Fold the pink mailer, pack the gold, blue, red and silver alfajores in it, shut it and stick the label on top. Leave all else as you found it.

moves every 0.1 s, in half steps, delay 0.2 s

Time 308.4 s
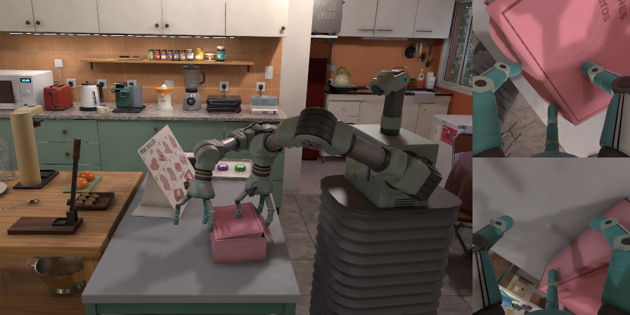C519 R470660546487595472597517515121t500433647i558535646m441537646e527600614 L520652547494600499401493485093t500557647i548472647m454477647e554563491

Rm501499501 L504514499
Rm501499501 L504502499
Rm501499501 L504476499
L504464501
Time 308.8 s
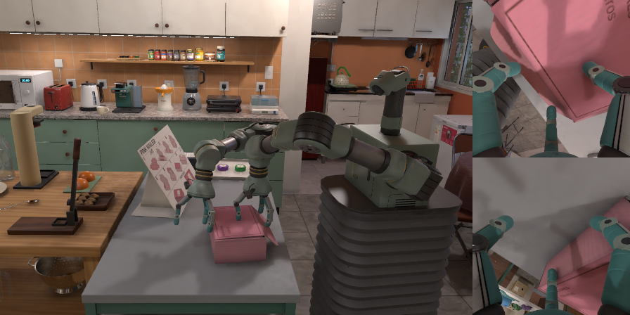C519 R471660546487595472597518515120t500433647i558534646m441536646e527600614 L520653547498600500401498484097t500558646i549472647m452473647e553565491

Rm500499500 L502466500
Rm500499500 L506480501
hold
hold
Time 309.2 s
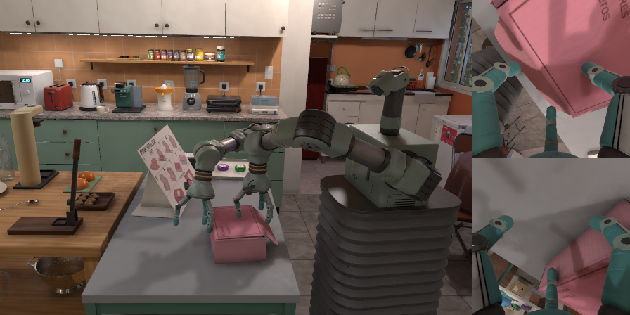C519 R470660546487595472597517515119t500433647i558534646m442535647e527600614 L520649547500600500401500485097t500557647i549472647m451472647e554563491

hold
hold
hold
L511496504498500510500t500508500i507496500m492495500
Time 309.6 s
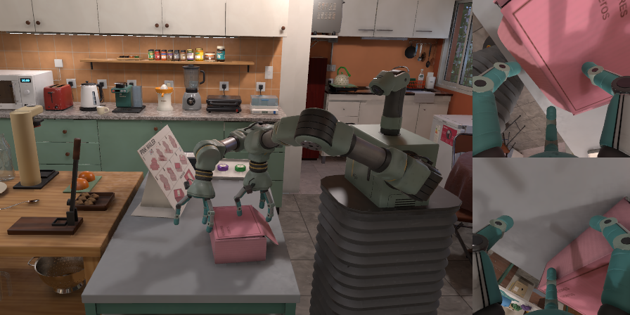C519 R470660546487595472597518515119t500433647i558534646m442534647e527600614 L521649547500600500401500485097t500557647i549472647m451472647e554562491

L521496509498500520500t500517500i514492500m485491500
L528496512496500528500t500524500i521488500m479488500
L530496513496500530500t500515500m484491499
L530496513496500530500t500507500e517464524
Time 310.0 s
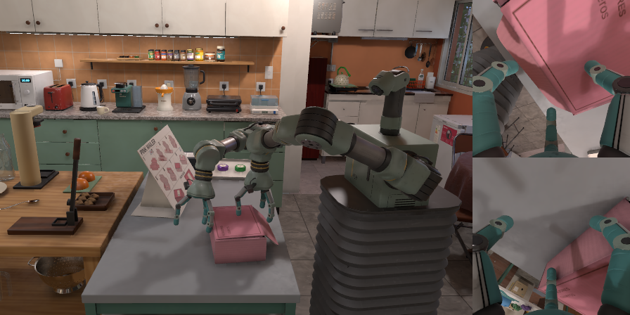C519 R470660546487595472597518515119t500433647i558534646m442534647e527600614 L521648548496600499401496485111t500564647i555468647m445468647e555561491

L530496513496500530500t500504499
L528498512496500530500t500503500
L528500510496500530500
L525516509496500528500
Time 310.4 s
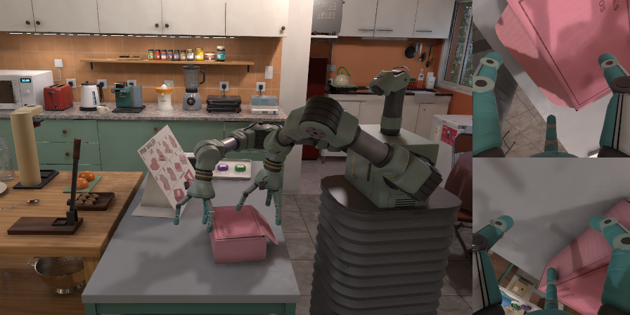C519 R470660546487595472597518515119t500433647i558534646m442534647e527600614 L526648550479598497403479485142t500580647i571459647m429460647e558554495

L521532505496498526500t500499500
L518546502497498522500
L516550501495500521500
L516550501495500521500
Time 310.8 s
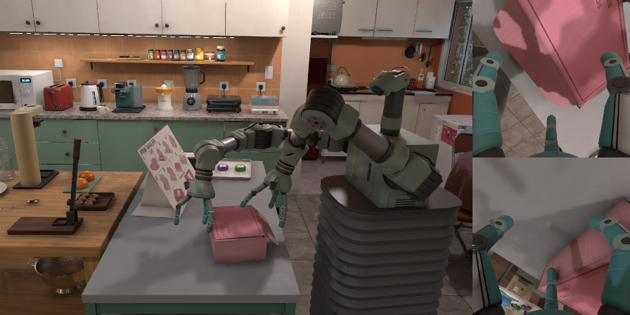C519 R470660546487595472597518515119t500433647i558534646m442534647e527600614 L529650551463593494408463486142t500582647i571459647m429460647e559551501

L512548503497500524500
L504544501496500526500
L494542499496500526500e480536555
L480528496497500522500
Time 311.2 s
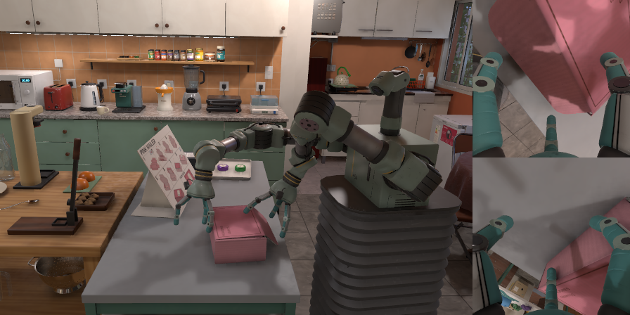C519 R470660546487595472597518515119t500433647i558534646m442534647e527600614 L531659552452587492414451486142t500582647i571459647m429460647e556555510

L473510494499500516500
L479476495500500510500
L495446497
L504422499e535440481
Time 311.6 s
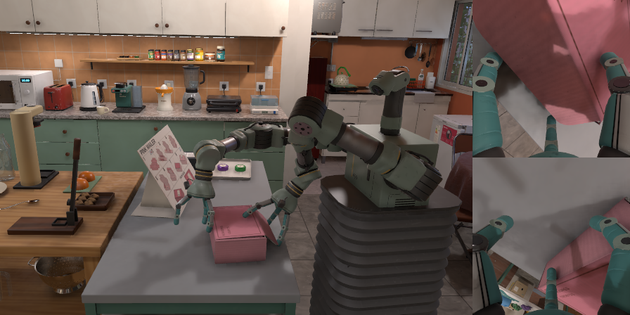C519 R470660546487595471597518515119t500433647i558534646m442534647e527600614 L528664551441580490421440487142t500582647i571459647m429460647e553560517

L508414500e540434476
L502412500e543436472
L496414499
L488414497
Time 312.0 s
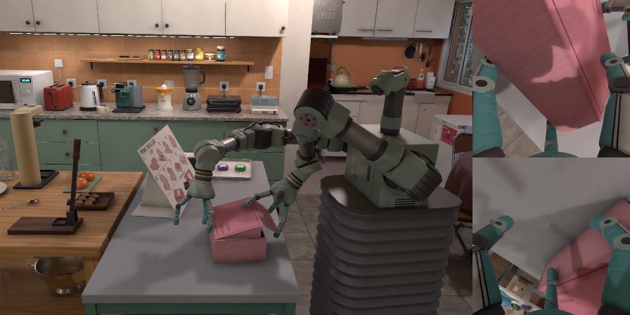C519 R470660546487595472597518515119t500433647i558534646m442534647e527600614 L527654551439579490422438487142t500582647i571459647m429459646e558552515

L484414497
Ri500500501 L479416495
L475418494
L468420495e535468471
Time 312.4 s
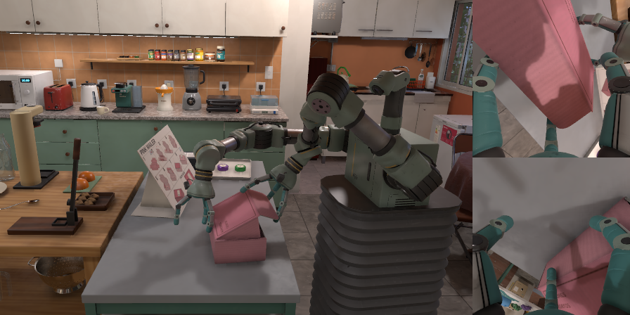C519 R470660546487595472597518515119t500433647i558534646m442534647e527600614 L525640551439579491422438487142t500582647i571459647m429459646e565542509

L464422494
L459424493
L460432493
L486454497501500496500
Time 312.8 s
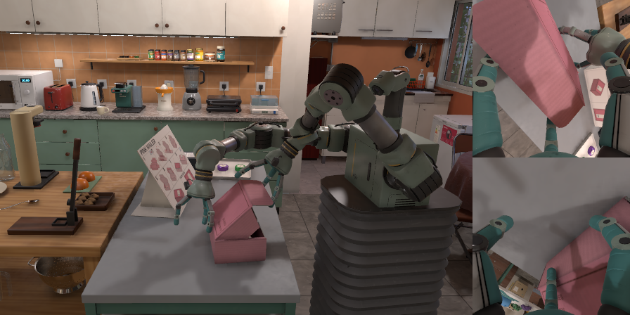C519 R470660546487595472597518515119t500433647i558534647m442534647e527600614 L520627550439579490422439487142t500582647i571459647m429459646e572536503

L516474501501500488500
L530472502503500478500
L526458504504500470500
L516460501506500475500
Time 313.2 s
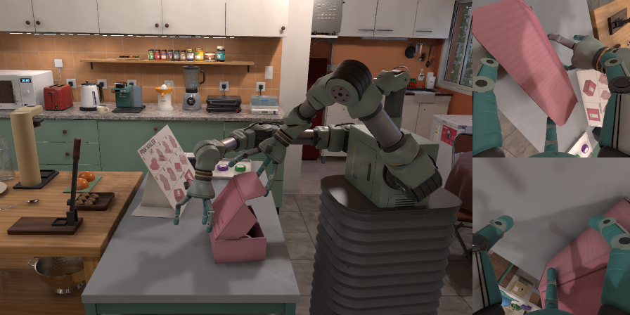C519 R470660546487595472597518515119t500433647i558534647m442534647e527600614 L516619549441580491421441487142t500582647i571459647m429459646e575534500

hold
hold
L502496500
hold
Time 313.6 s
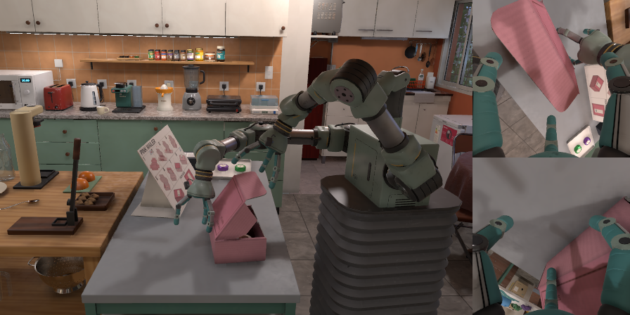C519 R470660546487595472597518515119t500433647i558534647m442534647e527600614 L520613550453588493413453486142t500582647i571459647m429459646e576533496

hold
R504496499 L499490496t500492500i493504500m508504500
R507496497 L490486492t500488500i490506500m511506500
L475488484t500489500m510506500
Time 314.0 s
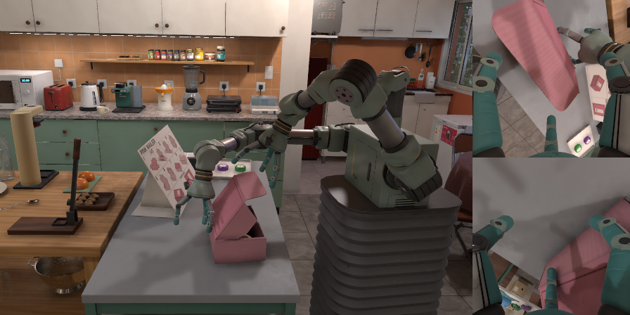C519 R470660546487595472597518515119t500433647i558534647m442534647e527600614 L520613550454588493413453486142t500582647i571459647m429459646e576533496

Ri500500499 L465496482t500491500i492505499m510506500
L469508481t500494500i491505500m510506500
L483520486t500495500i491505500m510505500
R504498501 L508536491498500498500t500495500i496502500m504502500
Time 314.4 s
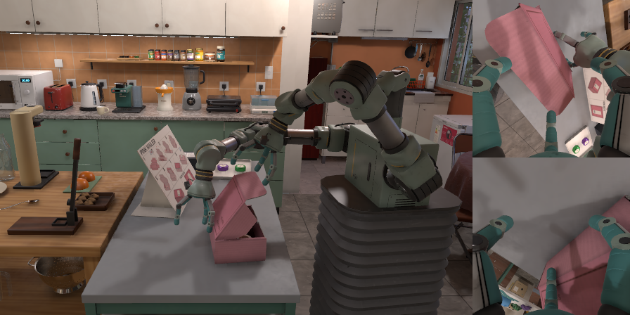C519 R471660546487595472597518515118t500433647i558533647m442534647e527600614 L515612548454588493413453486118t500568647i559466647m443467647e576534495

L527550500t500494500i497502500m503502500
Ri500501500 L540562505t500493500i496502500e481514510
L541572507500500498500t500497500i490506500m510506500e479518514
L534574505t500486500i475514497m525514497
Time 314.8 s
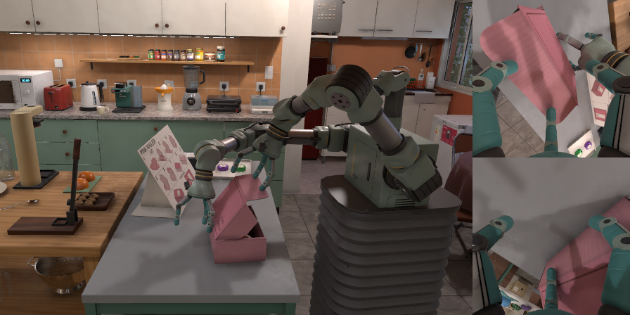C519 R471660546487595472597518515118t500433647i558533646m442534647e527600614 L516618546455589492412454486104t500561647i552470647m449471647e573536494

L522572503t500474497i463521491m536520491
Ri500502500 L510564500t500501499i507496500m492495500
L500556500t500510500i521487502
L490544498i532481503m472484504
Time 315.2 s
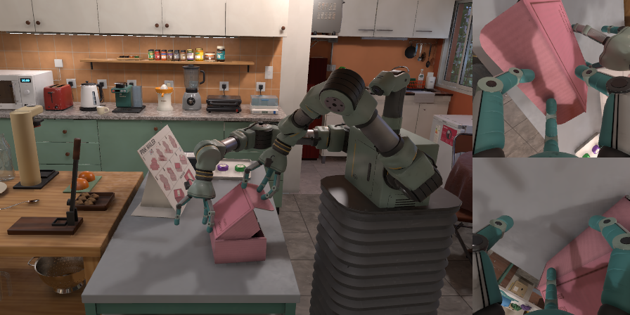C519 R471660546487595472597518515118t500433647i558533647m442534647e527600614 L521629547455589492412455486062t500547647i531482645m470483644e570539496

L484534497m483490500
L480522496i505497499m489494499
R504498499500500500500 L477516495i497502500
L474510496i495503500m497500499
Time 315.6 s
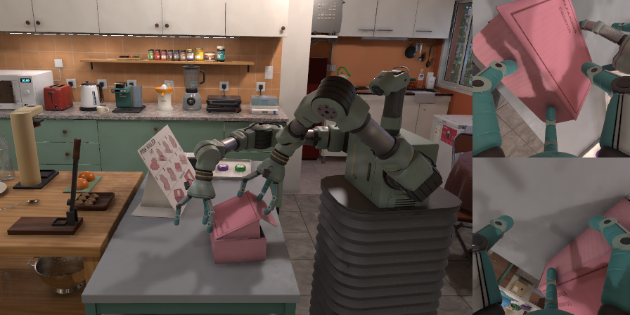C519 R471660546487595472597518515119t500433647i558534647m442534647e527600614 L519638547456589493412455486104t500556647i555468646m449469647e565544498

L474506496i495504501m500502500
Ri500501500 Li495505500m502504500
Li495506501m504505501
L498498498m505505501
